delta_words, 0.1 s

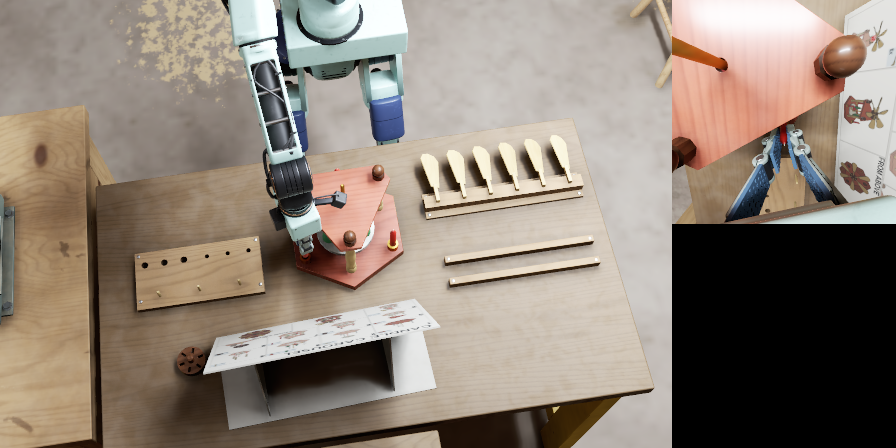R -134 1641 733, 0 100 0, 40 0 -92, 11. Base. Camera 1747, -4 90 43, 100 4 0

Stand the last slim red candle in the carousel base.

R left 1 down 5 tipnear 1 close 11
